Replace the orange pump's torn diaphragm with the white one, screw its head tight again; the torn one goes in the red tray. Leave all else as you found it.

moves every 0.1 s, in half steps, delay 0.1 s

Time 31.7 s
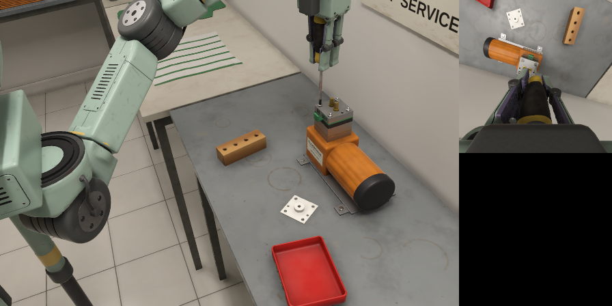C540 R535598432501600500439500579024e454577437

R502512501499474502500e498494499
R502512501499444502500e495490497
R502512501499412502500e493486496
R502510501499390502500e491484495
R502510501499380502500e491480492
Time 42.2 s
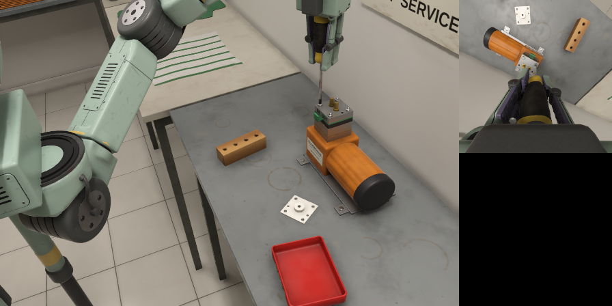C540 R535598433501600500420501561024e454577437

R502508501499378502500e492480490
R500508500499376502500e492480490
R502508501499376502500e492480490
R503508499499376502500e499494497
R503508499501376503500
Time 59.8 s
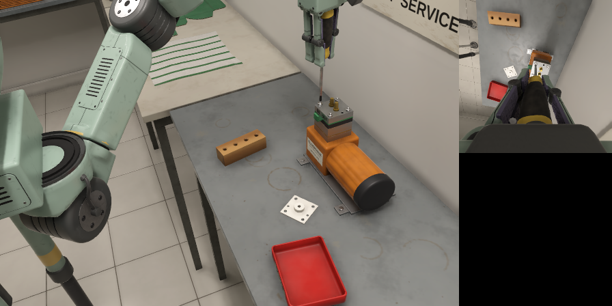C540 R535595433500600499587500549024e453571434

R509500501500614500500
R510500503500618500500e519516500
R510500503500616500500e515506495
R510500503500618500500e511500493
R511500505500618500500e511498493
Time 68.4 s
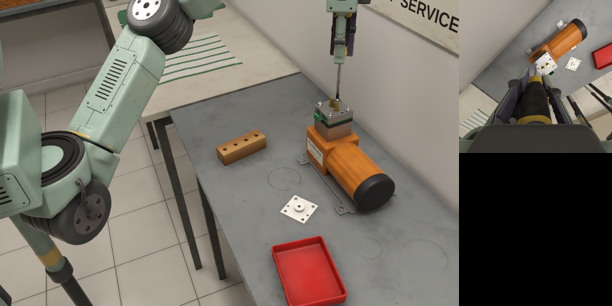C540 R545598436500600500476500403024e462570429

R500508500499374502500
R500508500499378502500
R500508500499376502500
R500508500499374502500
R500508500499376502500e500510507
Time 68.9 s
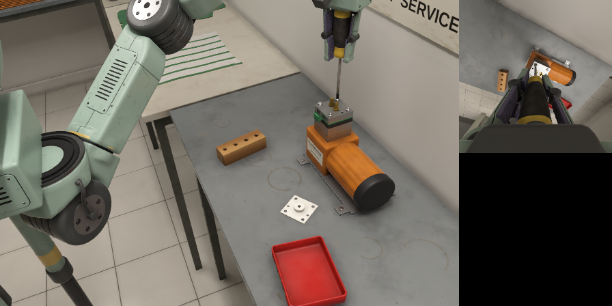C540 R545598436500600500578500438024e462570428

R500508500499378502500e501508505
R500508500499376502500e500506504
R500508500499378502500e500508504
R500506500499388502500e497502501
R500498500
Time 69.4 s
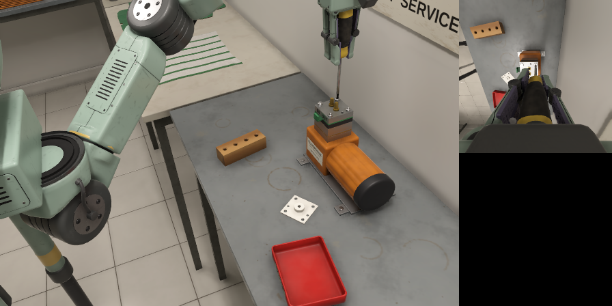C540 R545598436500600500591500542024e462571428

R500488500500500500500
R500486500500562500500
R500492500500600500500e509508501
R500500500500618500500e507510504
R500500500500622500500
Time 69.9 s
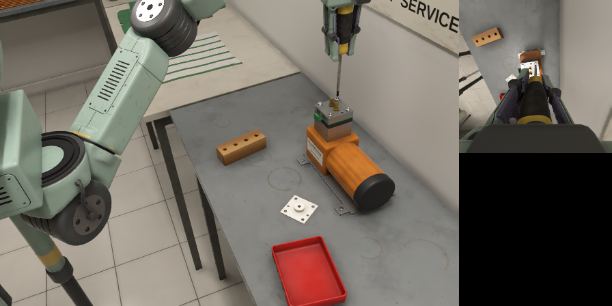C540 R545596436500600500600500508024e463571428

R500500500500622500500e507512504
R500500500499622502500
R501500498500624500500e507510504
R501500498500624500500
R500500500500622500500e503504502
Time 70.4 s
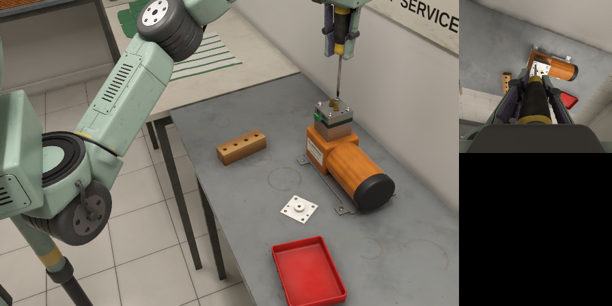C540 R545596436500600500551500414024e465575429

R500500500500624500500e499502502
R500500500500622500500e500498500
R500500500500622500500e500500500
R501500498500622500500e500500500
R499498497500622500500e499500502
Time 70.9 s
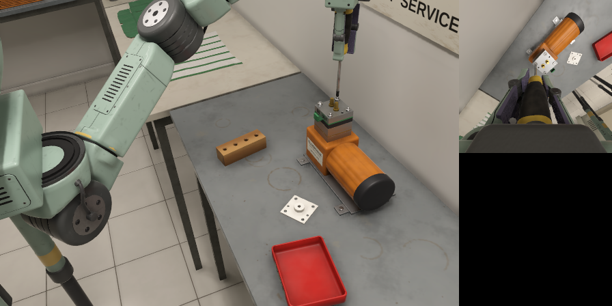C540 R545596436500600500445500416024e465575430

R498498499500622500500e498502503
R499500502498622499500e498502503
R500500500498624499500e499500502
R500500500500622500500e500500500
R498498499500622500500e500500500
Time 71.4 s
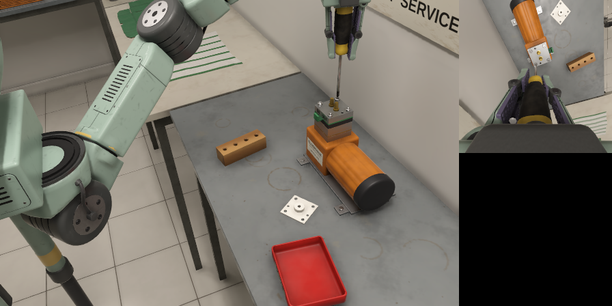C540 R545596436501600500401501513024e465576430

R498500499500618500500e499502502
R500510500500586500500
R500518500500546500500
R500516500500496500500
R500510500499454502500e496496500
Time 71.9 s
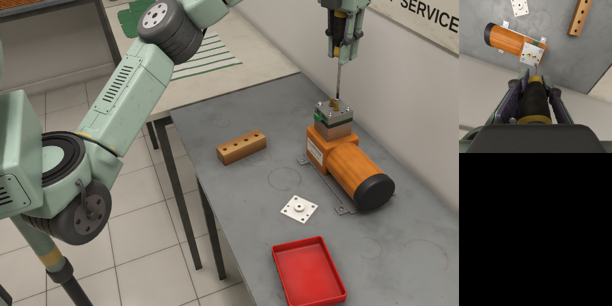C540 R545598436501600500436500576024e464577431

R502510501499416502500e495490497
R502510501499390502500e495492497
R502508501497376501500e495492497
R502508501499376502500e497490493
R502508501499376502500e496490495
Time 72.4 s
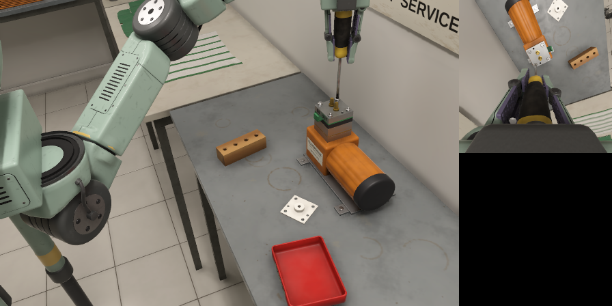C540 R545598436501600500400501501024e463575431

R500508500499374502500e496490495
R500508500499376502500e496490495
R502508501499374502500e497488493
R502508501499376502500e499490495
R502508501499374502500e503504499
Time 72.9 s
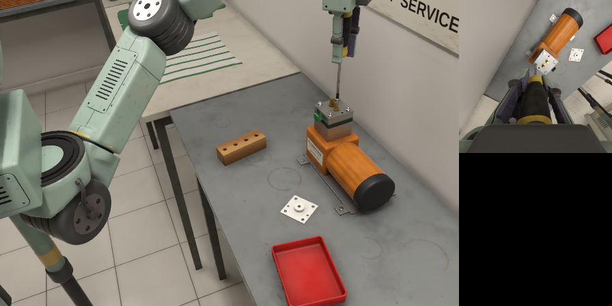C540 R545598436500600500455500411024e462571429

R500508500499372502500e502504501
R500508500499376502500e498496499
R500508500499374502500e501502503
R500508500499376502500e501504503
R500508500499376502500e502504501
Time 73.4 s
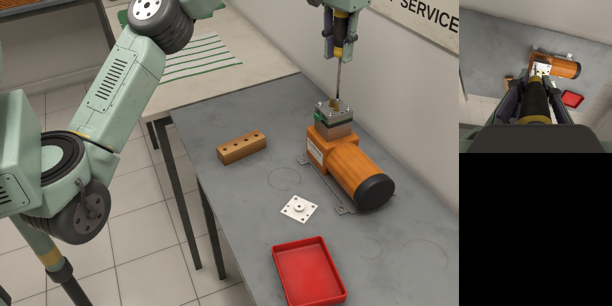C540 R545598436500600500562500421024e462570428

R500508500499374502500e501506503
R500508500499376502500e499502502
R500508500499376502500e500506504
R500508500499374502500e500508504
R500508500499384502500e496500500
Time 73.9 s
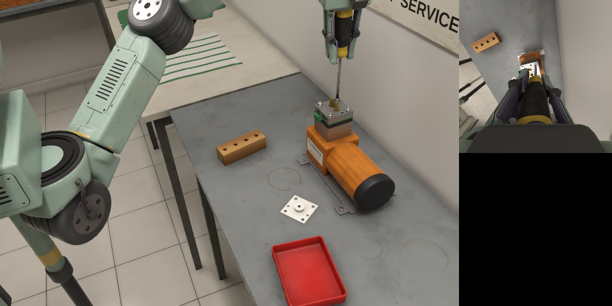C540 R545598436500600500598500522024e462570428

R500508500499426502500
hold
R500508500499494502500
hold
R500506500
R500498500499510502500
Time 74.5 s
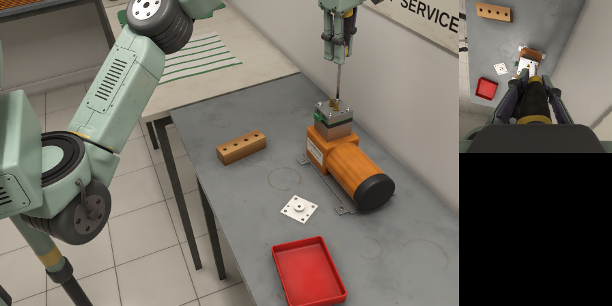C540 R545598436500600500579500561024e462570428

R500488500500530500500
R500486500500568500500
R500492500500600500500e509508501
R500500500499618502500e508512502
R500502500500620500500
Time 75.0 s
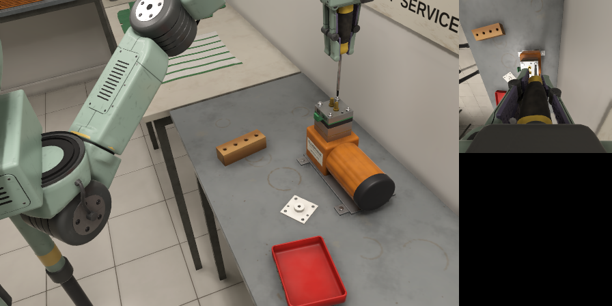C540 R545596436500600499598500519024e463571428

R501500498498624499500e504512505
R500500500500624500500
R500500500500624500500e506508501
R501500498500622500500
R500498500500622500500e503506502
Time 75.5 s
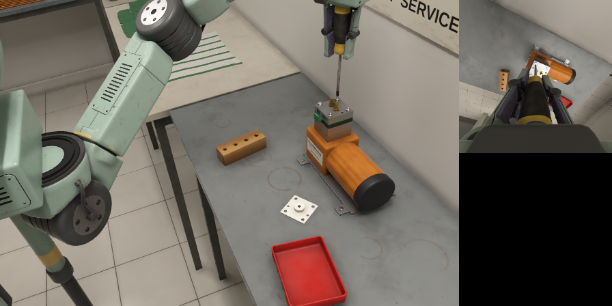C540 R545596436500600500560500420024e465574429

R500500500500620500500e502502501
R500500500500622500500e500500500
R501500498500620500500e499500502
R501500498500624500500e499500502
R500500500500622500500e499500502
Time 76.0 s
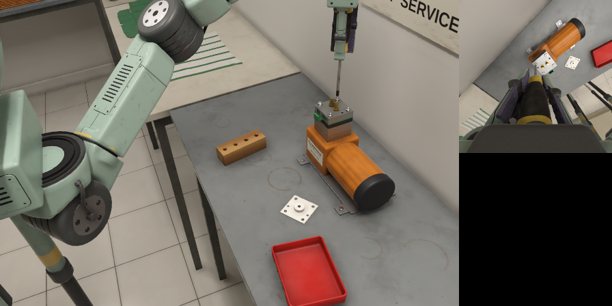C540 R545596436500600500454500411024e465575430

R499500502500622500500e499502502
R498498499500622500500e499502502
R498500499498622499500e499500502
R500498500498622499500e499500502
R500498500500622500500e500500500
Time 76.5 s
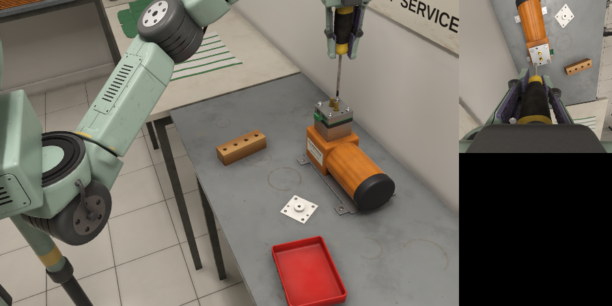C540 R545596436500600500400500502024e465576430

R500502500500614500500e500500500
R500512500500588500500
R500518500500544500500
R500514500500496500500
R500508500500454500500
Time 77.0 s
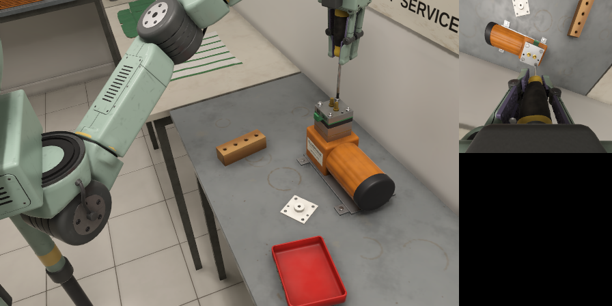C540 R545598436501600500435500576024e464577431

R500508500499416502500e494492499
R502508501499390502500e493488496
R502508501499378502500e497488493
R502508501499378502500e497490493
R500508500499374502500e496490495
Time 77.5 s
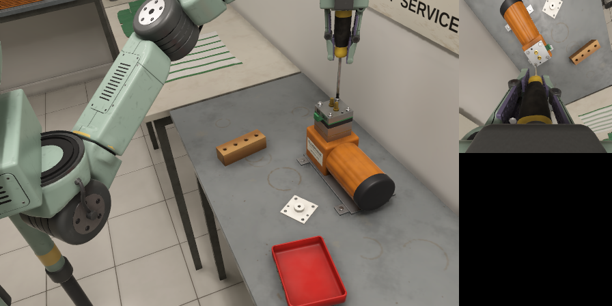C540 R545598436501600500401501512024e463574430

R500508500499372502500e495490497
R500508500499376502500e496490495
R502508501499374502500e498488492
R502508501499376502500e500490493
R502508501499374502500e503502499
